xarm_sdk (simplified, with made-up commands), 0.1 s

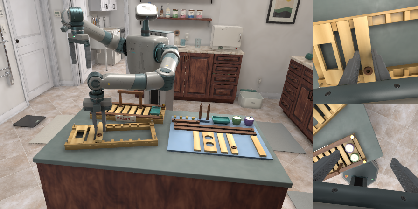R 603 1 318, 0 0 -100, 0 -100 0, 128. L 725 290 55, -3 -3 -100, -72 69 0, 29. Base. Camera 1325 1126 636, -72 -57 -40, -63 78 2
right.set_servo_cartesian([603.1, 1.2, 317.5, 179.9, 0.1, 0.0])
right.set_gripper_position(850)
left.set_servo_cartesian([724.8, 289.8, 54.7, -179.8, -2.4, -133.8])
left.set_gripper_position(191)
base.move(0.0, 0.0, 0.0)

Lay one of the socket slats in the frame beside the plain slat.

right.set_servo_cartesian([603.2, 1.1, 317.5, 179.9, 0.1, 0.0])
left.set_servo_cartesian([725.4, 290.0, 52.5, -179.8, -2.4, -133.8])
left.set_gripper_position(118)
base.move(0.1, 0.0, 0.0)
